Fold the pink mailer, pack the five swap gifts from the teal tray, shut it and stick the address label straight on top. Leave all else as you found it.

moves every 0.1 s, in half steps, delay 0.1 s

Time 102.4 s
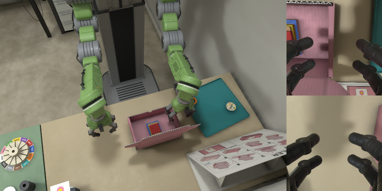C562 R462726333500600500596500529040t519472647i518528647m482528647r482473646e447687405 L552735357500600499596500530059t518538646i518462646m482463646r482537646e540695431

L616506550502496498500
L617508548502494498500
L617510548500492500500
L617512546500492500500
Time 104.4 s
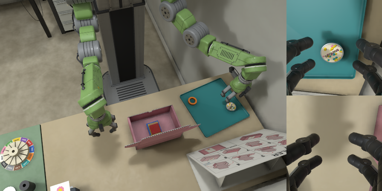C562 R462726333500600500596500529040t519472647i518528647m482528647r482473646e447687405 L616741383500600500591500542059t518538646i518462646m482463646r482537646e566695440

hold
L506522481
L511544464
L512552462
L508548471
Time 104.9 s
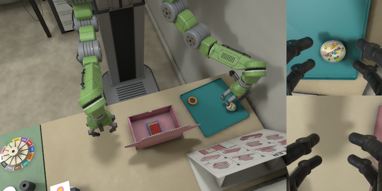C562 R462726333500600500596500529040t519472647i518528647m482528647r482473646e447687405 L617746379500600501591500542059t518538646i518462646m482463646r482537646e568695437

L503544484
L501536496
L498520502
hold
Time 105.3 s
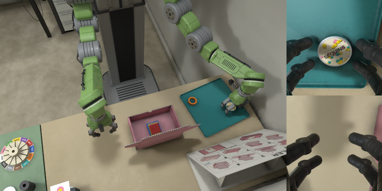C562 R462726333500600500596500529040t519472647i518528647m482528647r482473646e447687406 L619756375500600501591500542059t518538646i518462646m482463646r482537646e570696434

hold
L500500502
Lt500498500i500502500m500502500r500498500
Lt500492500i500508500m500508500r500492500
Lt500488500i500512500m500512500r500488500
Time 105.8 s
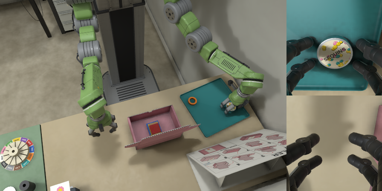C562 R462726333500600500596500529040t519472647i518528647m482528647r482473646e447687405 L619757374500600500591500542059t518537646i518462646m482463646r482537646e569696434

Lt500488500i500512500m500512500r500488500
Lt500490500i500511500m500511500r500489500
Lt500497499i500505499m500504499r500496499
Lt500494497i500511497m500510497r500491497
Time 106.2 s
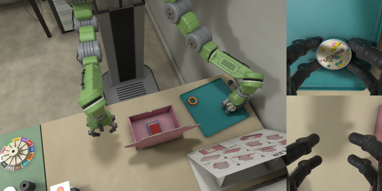C562 R462726333500600500596500529040t519472647i518528647m482528647r482473646e447687405 L619757375500600500591500542038t518526647i518472647m482473647r482526646e569696434

Lt500490496i500516495m500516495r500486495
L500496502
L500476502m500514496
L494452501t500494499i500509498m500507498r500493499
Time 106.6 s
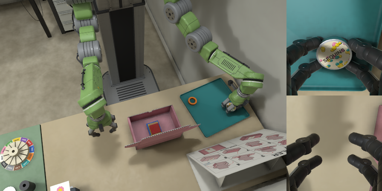C562 R462726333500600500596500529040t519472647i518528647m482528647r482473646e447687405 L619757375500600500591500542036t519526646i518474646m482475646r482524645e569696434

L465438493500502500500t500493498i500510497m500508498r500493498
L431440486500504500500
L402450478500504500500t499491498i500512497m500510497r500490497
L383464472502506500500t499490498i500514497m500511497r500488497
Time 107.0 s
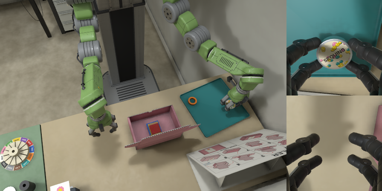C562 R462726333500600500596500529040t519472647i518528647m482528647r482473646e447687406 L610744372501600499591500541036t519526646i518474646m482475646r482525646e563696435

L375470471502506500500t499490497i500514496m500512496
L377472471502506502500
L377472473502506502500i500515496
L377472473500506502500
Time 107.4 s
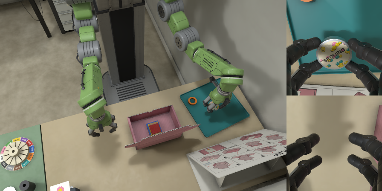C562 R462726333500600500596500529040t519472647i518528647m482528647r482473646e447687405 L587739366501600500593499537036t519526646i518474646m482475646r482524646e554696434

L375476471500506502500
L376480467
L377488463502504502500
L378494459500504502500
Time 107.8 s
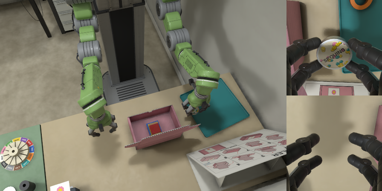C562 R462726333500600500596500529040t519472647i518528647m482528647r482473646e447687405 L561734359501600500594499534036t519526646i518474646m482476646r482525646e543695431

L380496457500504500500
L382498458
L384504458498504502500
L393514462
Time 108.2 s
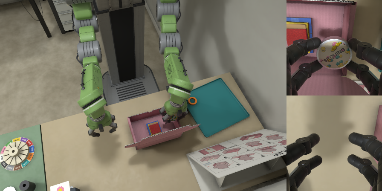C562 R461726333500600500596500529040t519472647i518528647m482528647r482473646e447687405 L535733350501600501595499531036t519526646i518474646m482476646r482525646e533693423

L427542475
L464566489
L490566498
L500550502
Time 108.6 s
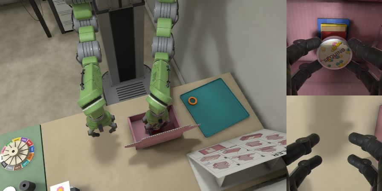C562 R461727333500600500596500529040t519472647i518528647m482528647r482473646e447687406 L518742343501600501595499530036t519526646i518474646m482476645r482525646e526694419

L504526503
hold
Lt500491498i501512497m501509498r501490498
Lt500493498i501509497m501506498r501493498
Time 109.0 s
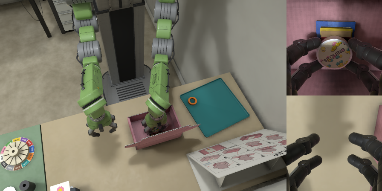C562 R461726333500600500596500529040t519472647i518528647m482528647r482473646e447687406 L518749343500600500595500530036t519526646i518474646m482476645r482525646e526697420

Li501509498m501506499r501493498
Lt499493498i501509498m501506499r501493498
Lr501493498
L503498505
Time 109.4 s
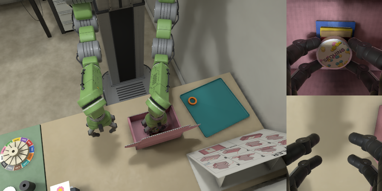C562 R461726333500600500596500529040t519472647i518528647m482528647r482473646e447687406 L518749343500600500595500530036t519526646i518473646m482475646r482525646e526697420

Li501510497m501508498r501493498
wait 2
L502498502t500497499i500505499m500504499r500497499
L502496502t500499500i500500501m500500501r500499500
Lt500501500i500499500m500499500r500501500
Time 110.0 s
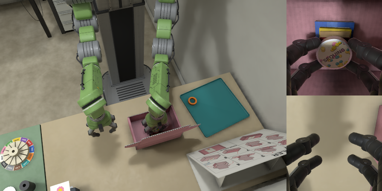C562 R461726333500600500596500529040t519472647i518528647m482528647r482473646e447687406 L519749343500600500595500530037t519526646i518473646m482475646r482525646e526697420

L502488502t500502500i500498500m500498500r500502500
L505454505t500502500i500498500m500498500
L516422509t500503500i500498500m500497500r500503500
L551432522t500507500i500494500m500492500r500508500
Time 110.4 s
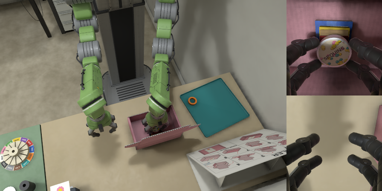C562 R461727333500600500596500529040t519472647i518528647m482528647r482473646e447687406 L519745344500600500595500530041t519528646i518471646m482473646r482527646e526696420

L585462535i500494500
L603484543r500507500
L609494545
L611500549
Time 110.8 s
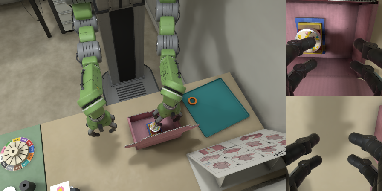C562 R461726333500600500596500529040t519472647i518528647m482528647r482473646e447687406 L534735350500600499595500530053t519535646i518465646m482466646r482534646e533696424

L605502554m500499500
L590506571
L572512588
L555518603502498498500
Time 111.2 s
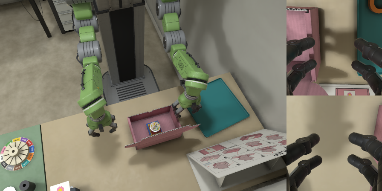C562 R462727333500600500596500529040t519472647i518528647m482528647r482473646e447687405 L557736364500600499595501530054t519535646i518465646m482465646r482536646e542700438

L541520610
L532520613
L530520606502498500500
L519514567
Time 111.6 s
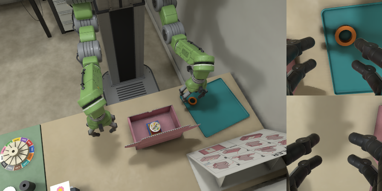C562 R462726333500600500596500529040t519472647i518528647m482528647r482473646e447687405 L565739384500600499595500531054t519535646i518465646m482464646r482536646e541704453

L507506526
hold
Le499464504
hold
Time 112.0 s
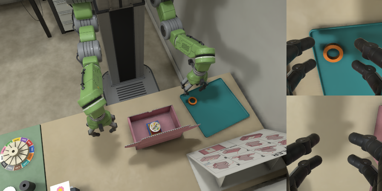C562 R462727333500600500596500529040t519472647i518528647m482528647r482473646e447687405 L567741392500600499595500532054t519535646i518465646m482464646r482536646e540705460

Le499464506
hold
L497500504
hold
